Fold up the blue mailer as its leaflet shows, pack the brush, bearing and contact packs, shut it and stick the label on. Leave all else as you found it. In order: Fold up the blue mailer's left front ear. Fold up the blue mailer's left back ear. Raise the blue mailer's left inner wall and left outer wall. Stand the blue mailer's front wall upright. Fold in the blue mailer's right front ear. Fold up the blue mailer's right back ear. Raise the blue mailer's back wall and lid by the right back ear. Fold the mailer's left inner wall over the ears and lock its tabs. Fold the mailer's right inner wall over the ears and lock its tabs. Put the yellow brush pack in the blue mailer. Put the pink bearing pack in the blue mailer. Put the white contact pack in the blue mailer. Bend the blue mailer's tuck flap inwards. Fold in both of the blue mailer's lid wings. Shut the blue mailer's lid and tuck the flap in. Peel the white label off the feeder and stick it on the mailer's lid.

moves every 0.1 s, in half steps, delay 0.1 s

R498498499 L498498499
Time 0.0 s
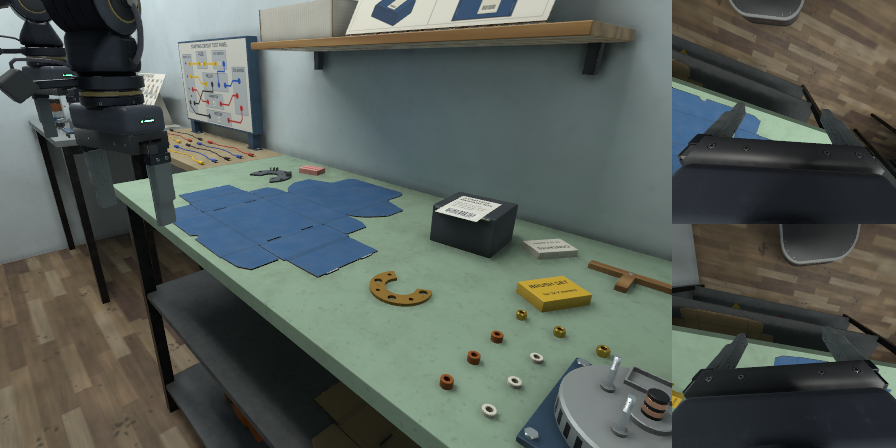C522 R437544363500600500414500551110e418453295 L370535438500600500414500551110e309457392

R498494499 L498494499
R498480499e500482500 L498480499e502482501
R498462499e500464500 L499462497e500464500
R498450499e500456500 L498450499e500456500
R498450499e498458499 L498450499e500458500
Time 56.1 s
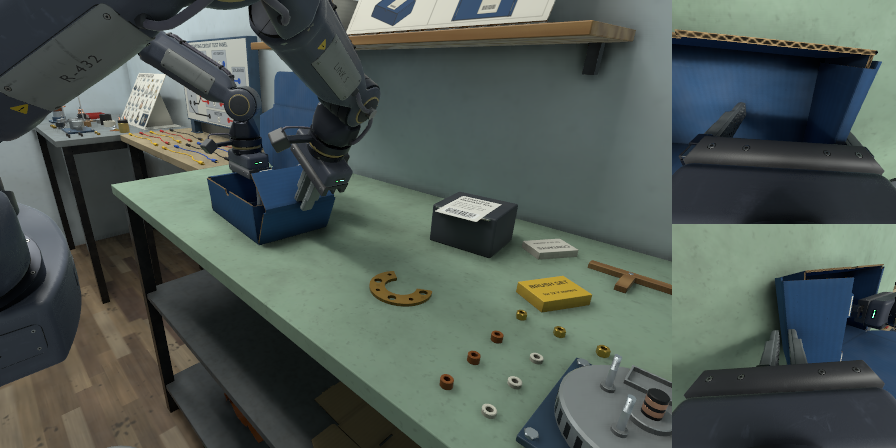C522 R485560416465583544450444566020e480478324 L450578464500600500440500580109e384477462

R528528463523500516500
R499522497515500510500e514550476
R474510531507500505500e510526507
R462498549500500500500
R462488549493500495500
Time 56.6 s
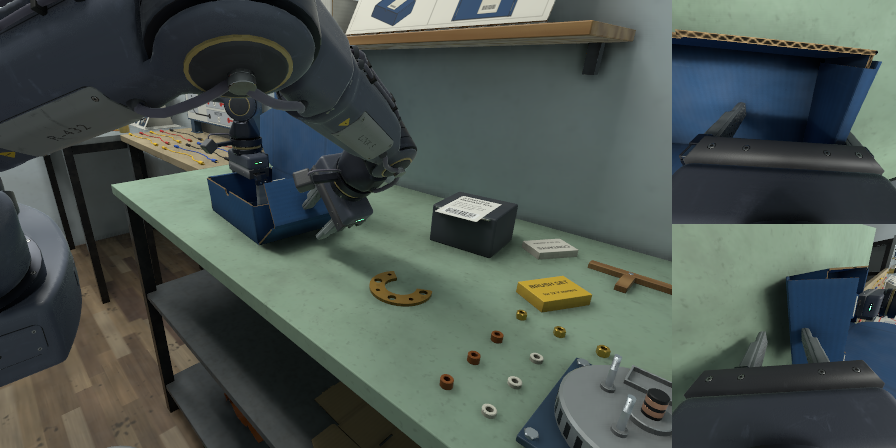C522 R489565412457570557458428555050e485491314 L450578464500600500440500580109e384477462

R468482544484504484500
R472478541479506474500
R476478542480508469500
R478482543483510469500
R481490543482510466500
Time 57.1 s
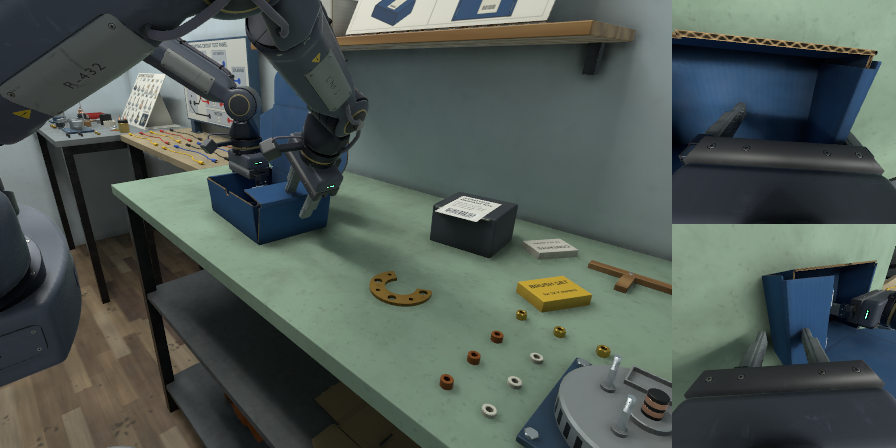C522 R481560424471582549450443565050e480476328 L450578464500600500440500580109e384477462

R482496536484508467500
R490498522490506479500
hold
hold
hold
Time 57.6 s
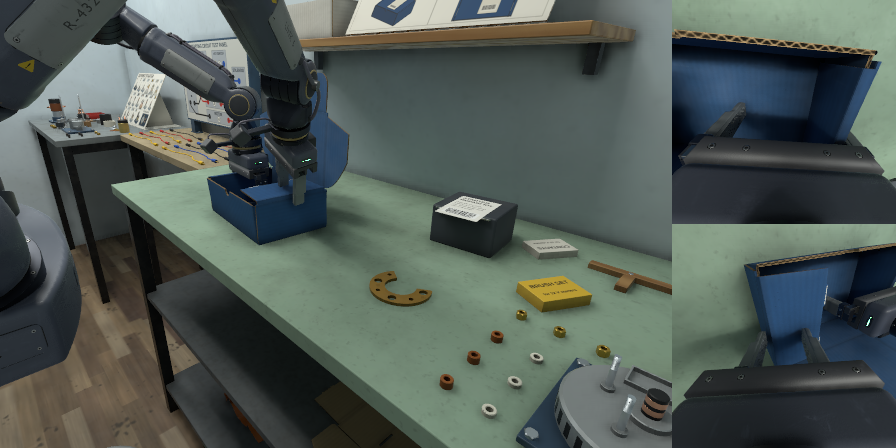C522 R477559431493591541444463574050e470464342 L450578464500600500440500580109e384477462

hold
R501512503493502486500
R504522505486504471500
R505526506484504467500
R507530505484504467500
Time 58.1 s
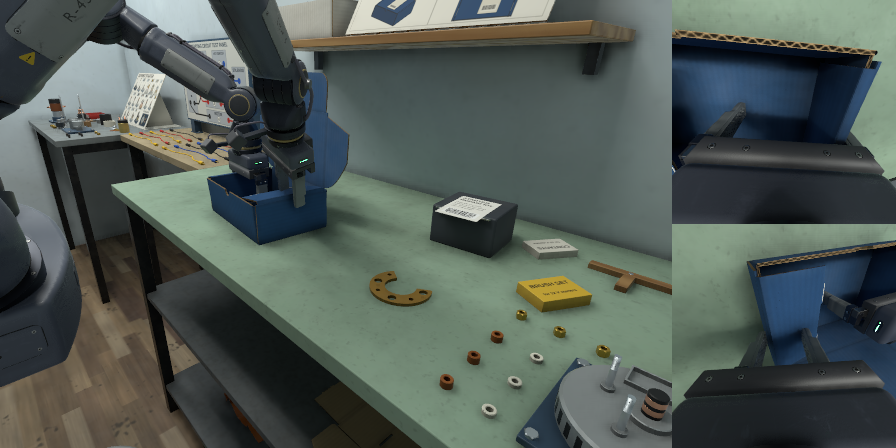C522 R478561432503593536442472576050e466461348 L450578464500600500440500580109e384477462

R509538501486504467500e453488577
R509542501490502469500
R508546496491500477500
R507542493493500488500
R505528493496500495500
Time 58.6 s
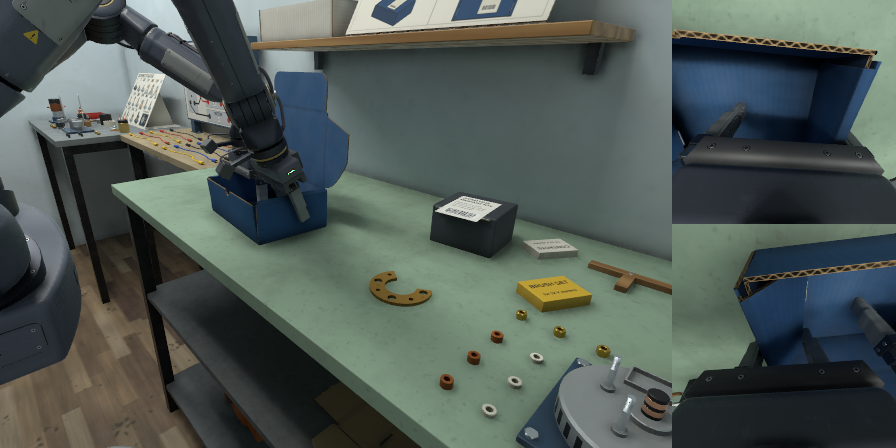C522 R480571432529592525439497579050e454458367 L450578464500600500440500580109e385477462

R502510497
hold
hold
R503502495500502500460
R507502490500502500460
R510504485500500500460
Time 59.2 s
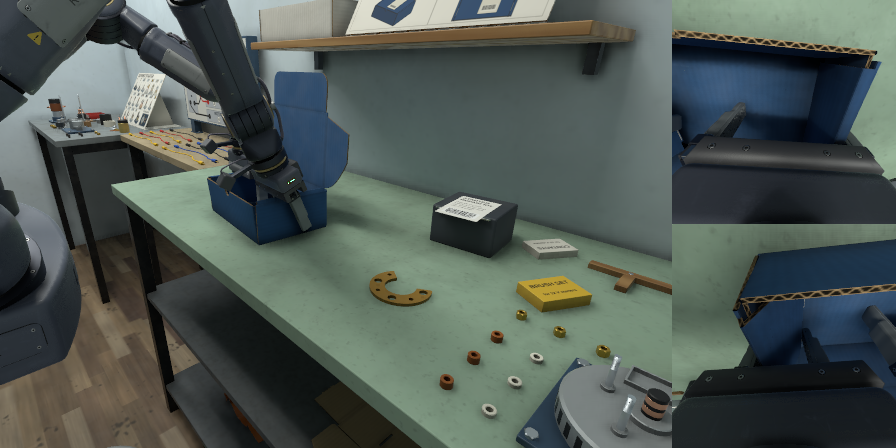C522 R481575432531592524440500580050e453459370 L450578464500600500440500580109e384477462

R512504482500500500460
R511504483500500500490
R506504492503500499490
R501502498501500498493
R500502500501498498494
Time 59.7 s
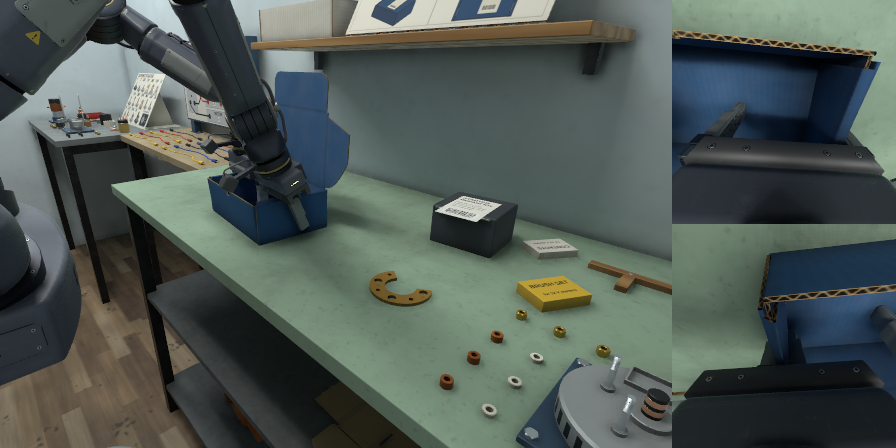C522 R483575429531592523440500580010e454459369 L450578463500600500440500580110e385477462

R500502500501500498494
R499502502500500500495
hold
hold
hold
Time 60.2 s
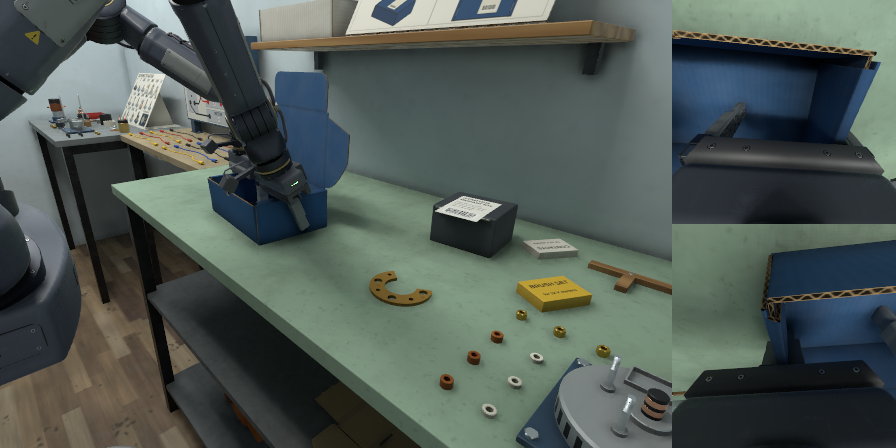C522 R483575429531592523440500580009e454459369 L450578463500600500440500580110e385477462

hold
hold
R499500502500500500508
R499502502
R499510502
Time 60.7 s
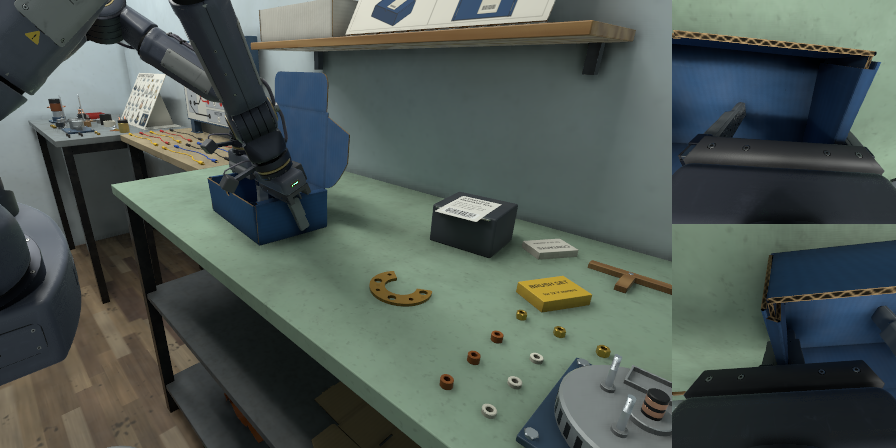C522 R483575429531592523440501580009e453459369 L450578463500600500440500580110e385477462

R499522502
R499532502500500500508
R497538501
R499536502503500499508
hold
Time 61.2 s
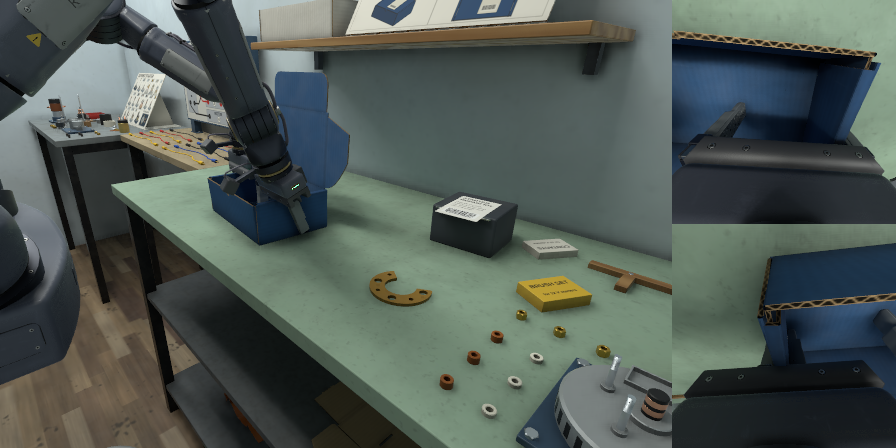C522 R482577429529593522440500580011e455460370 L450578463500600500440500580110e385477462

hold
hold
hold
hold
hold
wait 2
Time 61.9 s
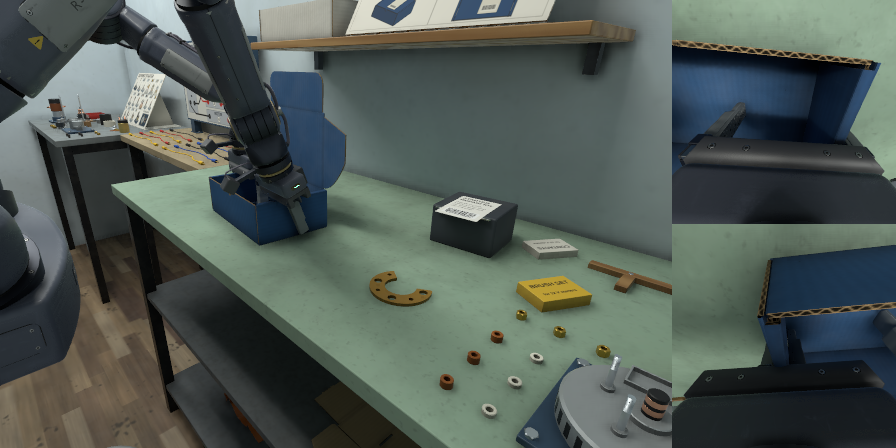C522 R482577429529593521440500580011e456461369 L450578463500600500440500580110e385477462

hold
hold
hold
hold
hold
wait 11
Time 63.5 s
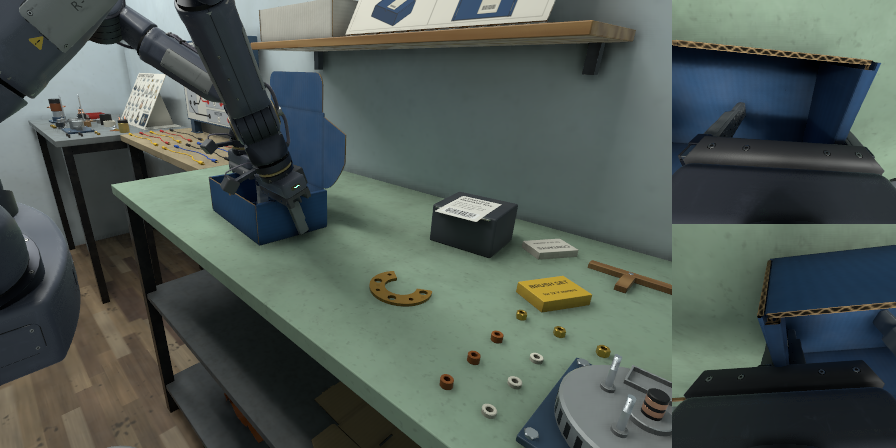C522 R482577429528594521440500580011e456461369 L450578463500600500440500580110e385477462

hold
hold
hold
hold
hold
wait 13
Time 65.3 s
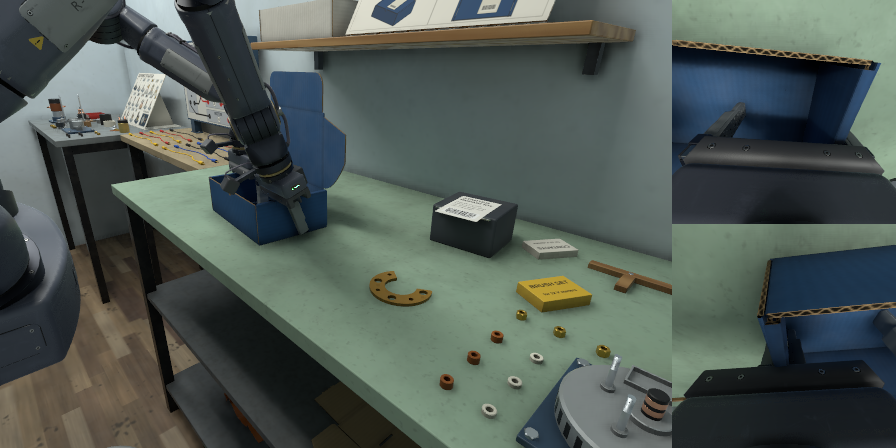C522 R482577429528594521440500580011e456461369 L450578463500600500440500580110e385477462

R502528504505498493540 L494480501
R502528504505498493540 L494442501
R502528504506498492540 L498406499e478456483
R502522504507500493540 L497396501e471456485
R503492502505500493540 L486400510504498498500e460452487
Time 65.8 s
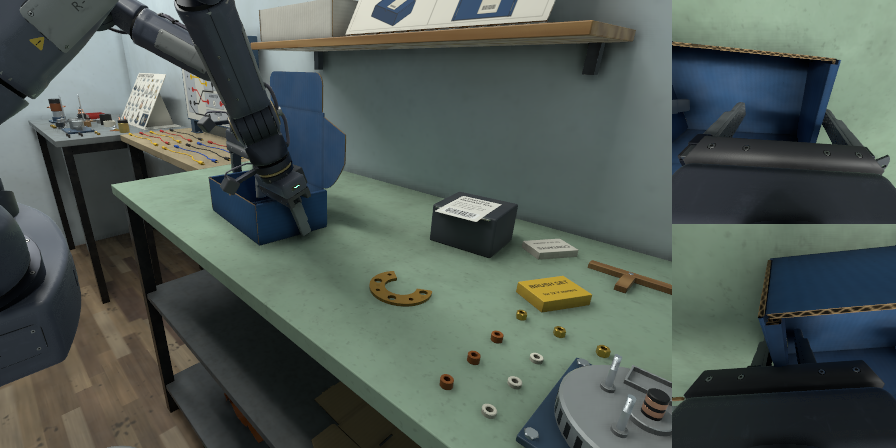C522 R482577429528593522439500579036e455461369 L450564463498600502440497580110e382471460

R503454502503500492540 L471412521506494495500e446448490
R502414504506500492540 L440442542511490488500e423446496
R498394499503502495500 L412476561517486482500e405446498
R503396488 L400494572519484479500
R511406473500502500500 L402498576517482478500
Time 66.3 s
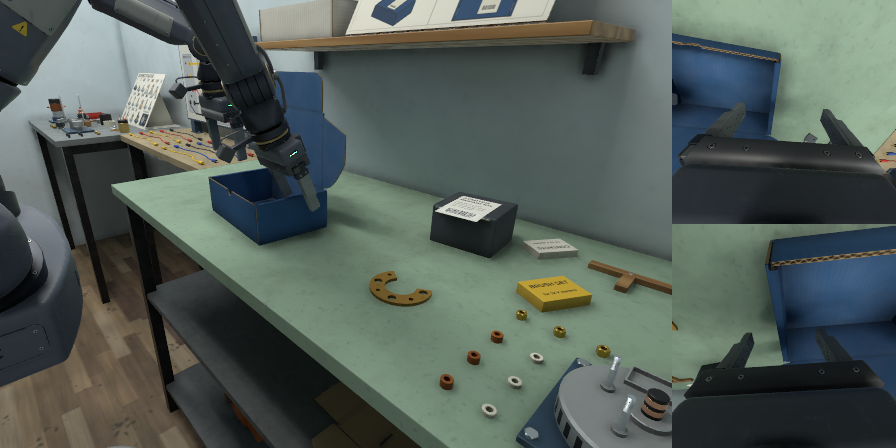C522 R482559429531592523440500580091e452454360 L435548475508599513433496574110e363457457

R528440437499506504500 L402498576517482478500
R541476404497510508500 L406498571518484481500
R547494389496512509500 L417498562516486484500
R549496388494512508500 L432498550512488486500
R555498390495514507500 L459498528508494491500
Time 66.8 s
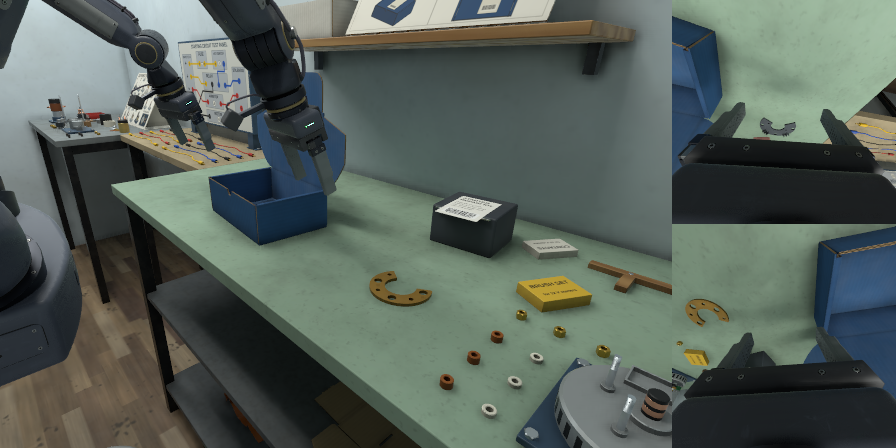C522 R492548408528594519446499584091e451447340 L411548494523593530422499562110e341447452

R561498396497514508500 L487500508
R577498405496512509500
R588500417494512508500
R593500423495512507500 L498500499
R592500425495512507500e538530483
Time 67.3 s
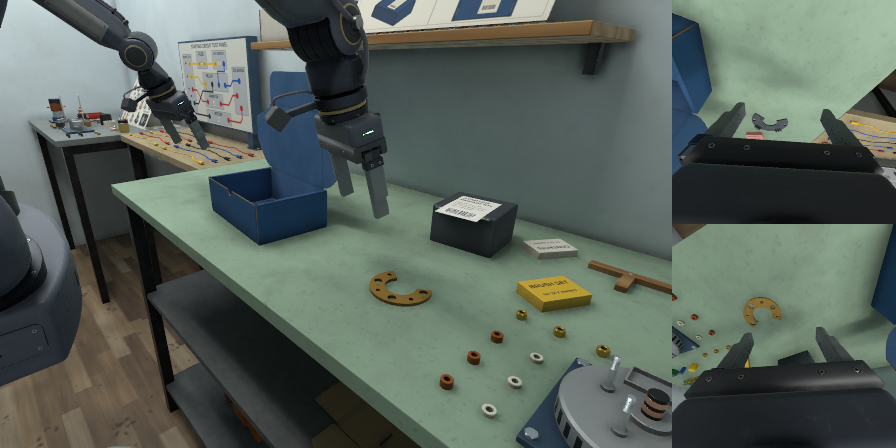C522 R513547382522597512457499590091e453447328 L408548496525591532421500561110e337446450

R592500425495512507500
R596500423495514507500
R593500428495512507500
R593500428495512507500
R582500433497512505500
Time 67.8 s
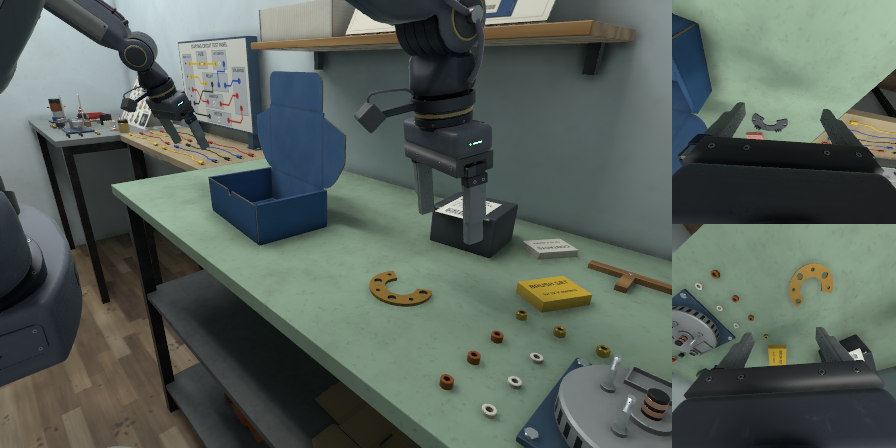C522 R538548362516599506467499594091e464457324 L408548496525591532421500561110e337446450

R562498448498508503500
R535498470499504502500
R511498491
hold
hold
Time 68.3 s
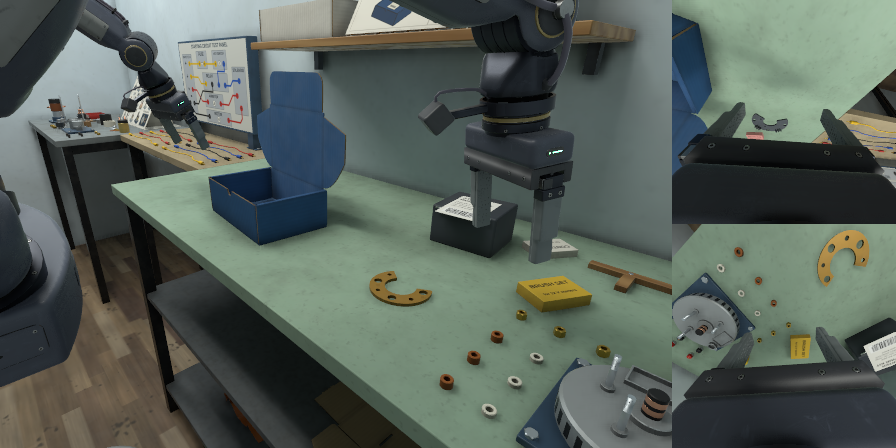C522 R550548353513599504472500596091e472465324 L408548496525591532421500561110e337446450

B501500500
B509500497
B524501493
B538502490
B545503489
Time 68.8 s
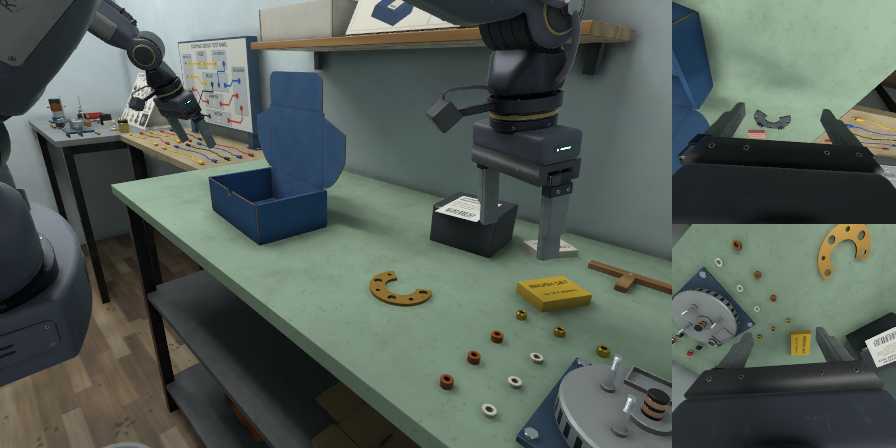C522 R554547354514599504473500596091e475465326 L414547500525591532422500562110e341446453

B542503489
B528502492
hold
hold
hold
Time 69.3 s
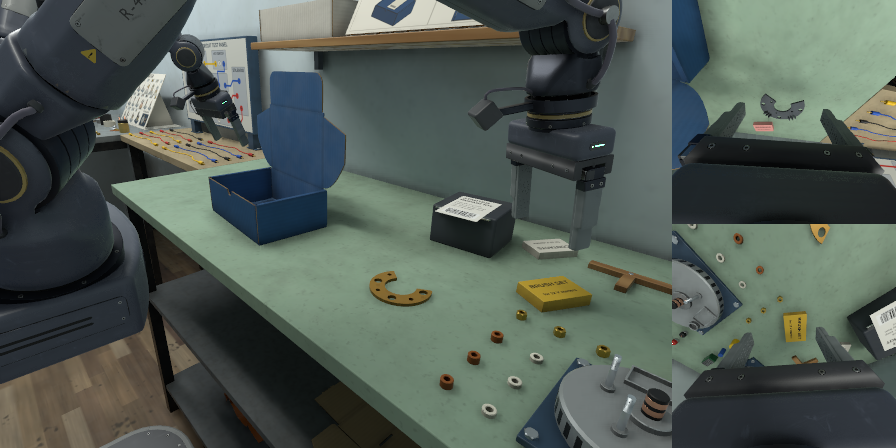C522 R565548361513599503476500597091e486465335 L429548510526591531424500564110e356446466

hold
hold
hold
hold
R499502502500500500497 L502502501500500500480
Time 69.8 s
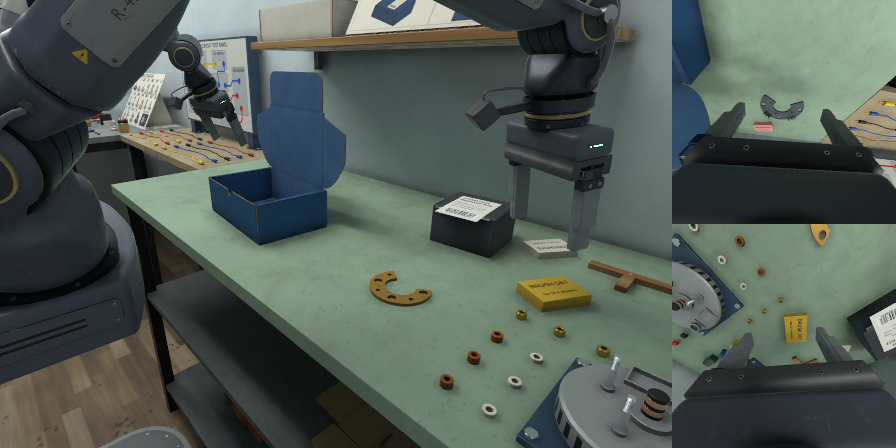C522 R565548361513599503476500597091e486465335 L429548509526591531424500565110e356446466

R510526510500502500500 L520520516
R523552520 L544542532
R531570529500502500500 L558556539
R535572531500504500500 L563556543501500498500
R539556531499504497497 L563552546
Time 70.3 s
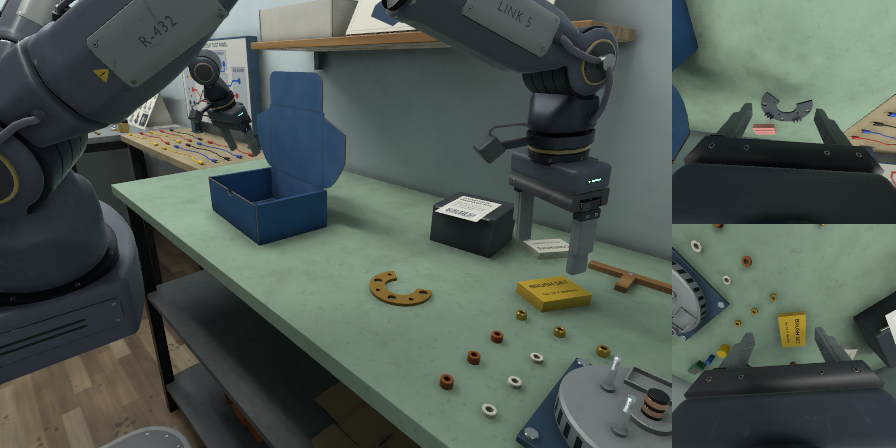C522 R570560366513599503478500597088e492473339 L439558516526592531424500565090e366452473

R537536530 L566544549
R523516520500500500497 L569528552
L572510554
R498496499501500498497 L569500554
L571498556
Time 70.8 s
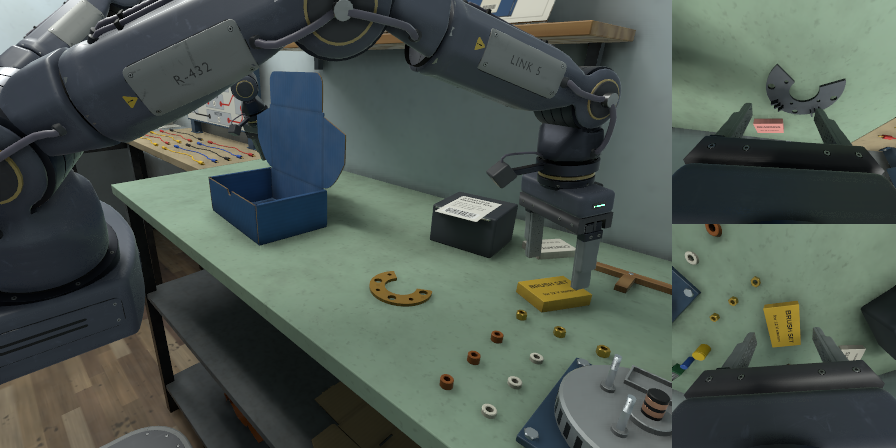C522 R577567371513599503479500598078e498485346 L458566531526591531423500564090e381468483

R498498499500500500497 L571500556
L574500555e555582516
R497500501500500500497 L567498551
R496498499 L554498544
L532496527
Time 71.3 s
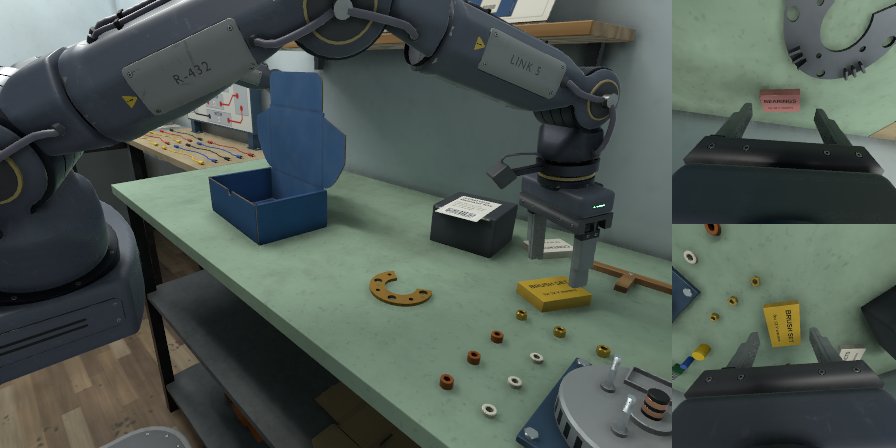C522 R577567371514599503479500598073e498485345 L477566545526592531424500564090e396487488

hold
hold
hold
hold
R504522501500496500500 L498522499
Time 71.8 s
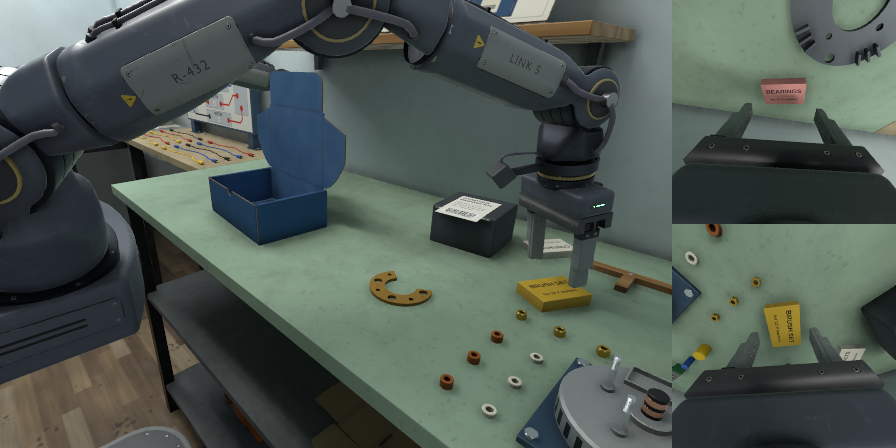C522 R577567371514599503479500598073e498485345 L480566547526591531424500564090e400493487

R509544501500494500500 L498544499500502500500
R507550500500496500500 L500550500
R500538500 L500538500
R497518498 L497520498
R496504499
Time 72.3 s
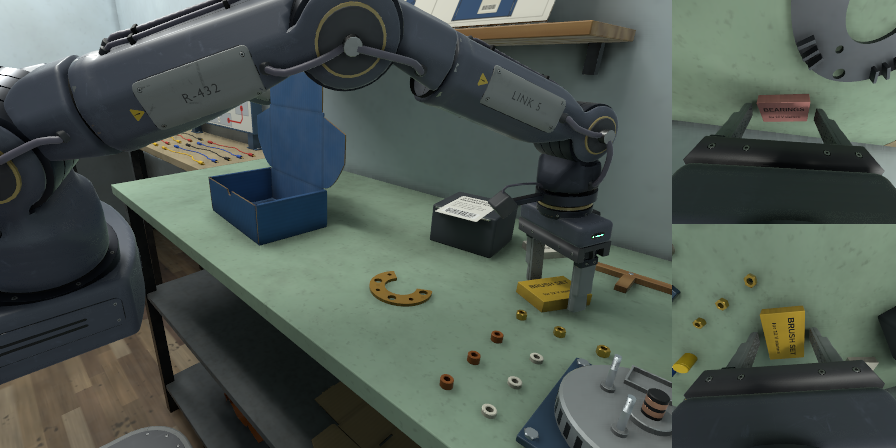C522 R579577371513599503476500597073e500491346 L480576547526591531424500565090e402498488

hold
hold
L498500499
hold
hold
hold
